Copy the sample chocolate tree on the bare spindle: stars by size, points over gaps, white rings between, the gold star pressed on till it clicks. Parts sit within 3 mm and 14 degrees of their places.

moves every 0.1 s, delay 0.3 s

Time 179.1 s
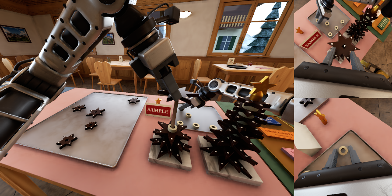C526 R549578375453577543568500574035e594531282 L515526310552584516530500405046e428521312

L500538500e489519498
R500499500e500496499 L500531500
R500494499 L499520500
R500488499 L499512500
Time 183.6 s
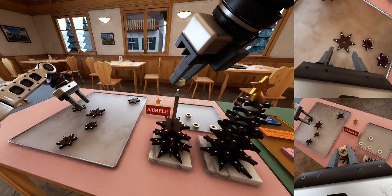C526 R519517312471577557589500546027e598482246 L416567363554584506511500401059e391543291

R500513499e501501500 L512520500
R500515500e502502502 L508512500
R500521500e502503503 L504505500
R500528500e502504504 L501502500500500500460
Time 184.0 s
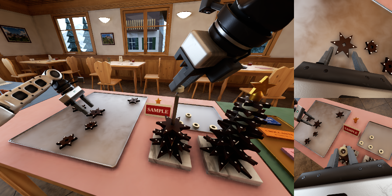C526 R519523312471577557589500546027e599482247 L422577363554584506511500401059e389546289

R500535500e501504507 L500500500500500500460
R500540500e500504509 L500500500500500500460
R500536500e499504509 L500500500500500500490
R500529500e499504509 L500499500500500500490
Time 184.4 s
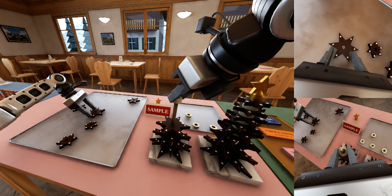C526 R519531312471577557589500546027e599483248 L423579363554584506512500401044e389547289

R500520499e499503507 L500495500500500500490
R500513499e499501504 L501490500
R500506500e499500501 L501483499500499500500
R500502500500500500514 L503477497500498500500
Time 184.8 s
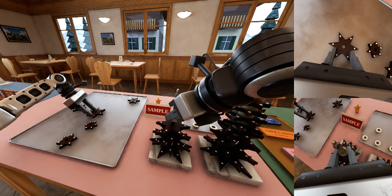C526 R519548312471577557589500546027e598486253 L423579363554584506512500401043e389546289

R501500500500500500511 L505471494500496500500
L508469492500495500500
L510469489500495499500
R500498500 L513470487500495499500
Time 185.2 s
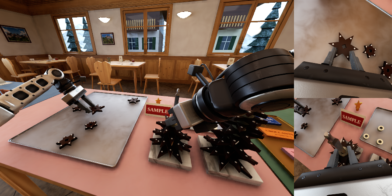C526 R519550312470577557589500546039e598486253 L424572362554584507513500401043e389545289

R501491496 L515472486500494500500
R503482494 L517474485500495500500
R502469497500498500500 L518475483500495500500
R500457502500496500500 L519478483500495500500
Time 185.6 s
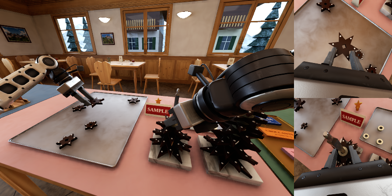C526 R519550312470577557589500546038e599486252 L429557357553584512522500403043e386541286

R497451509500495500500e501497495 L521479483500495499500
R495451516500494500500e494496503 L523480482499495499500
R493453521500494500500e490496510 L523481482499495500500
R493454524500494500500e486497514 L524482483500495500500
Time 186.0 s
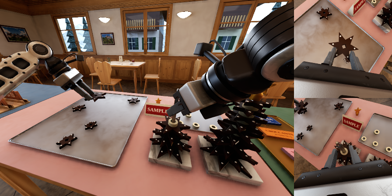C526 R520534311468577556587500550038e601485248 L437546350551584517530501405043e385539284

R493456527500494500500e482497517 L525483483500495499500
R494458531500494500500e479497520 L525484482500495499500
R496461535500495500500e476498522 L525484483500495500500
R498464538501495500500e473500524 L526485483500495500500
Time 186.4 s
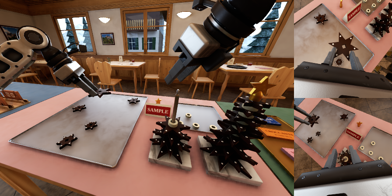C526 R517513321463577552582500558038e595484254 L448538342550584521538500408043e386536286

R503470542501494500500e471504525 L527486483500495500500
R509479545501494500500e469507526 L528487484500495500500
R517496543501495501500 L528487485499494499500e514487513
R524513539501495501500 L528488484499494499500
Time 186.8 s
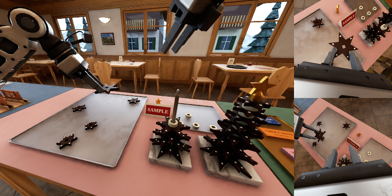C526 R515499334459577549577500564038e586483261 L458532335548584525545501411043e389534289

R530527530501495500500 L529488484500495500500
R530537520500495500500 L530489485500495500500
R530541512500495500500 L530489485500495500500
R529543507501495500500e531522499 L530490486500495500500
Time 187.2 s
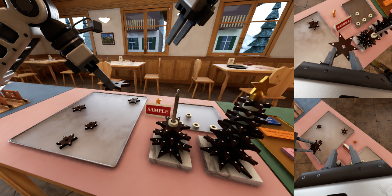C526 R523497354454577545570500571038e578491274 L472526327546584529554500416043e397528297

R528544503501494500500e530522496 L530491486500495499500
R527545500500494500500e528524496 L530491486500495499500
R526546499499495500500e526526495 L531492487500495500500
R525546497500495500500e524524494 L532492487500495500500e526476505
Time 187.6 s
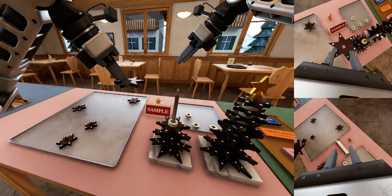C526 R534513359451577542565500576038e588499275 L484522322543584532559500419043e405522302

R525546496500494500500e522524493 L531494487500495500500e523473500
R524546494500494500500 L531495487500495500500
R523547493500494500500 L530497488500495499500
R523547493500494500500 L528498489500495499500
